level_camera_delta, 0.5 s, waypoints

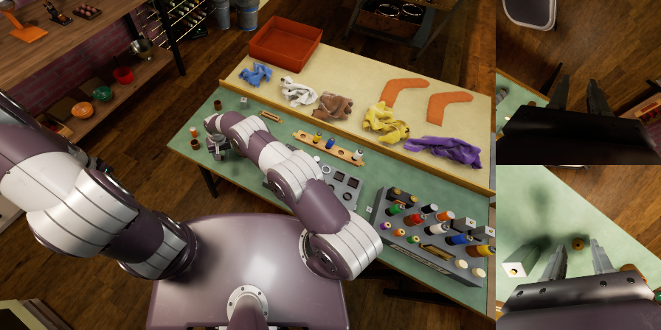R -122 824 487, -1 100 1, -96 0 -26, 44. L -450 636 258, 0 100 0, -100 0 -1, 34. Base. Head 0 62. Camera 863, 0 88 47, 100 0 0

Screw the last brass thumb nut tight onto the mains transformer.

R501521499501500501500 L500500500 B500500500 E500500
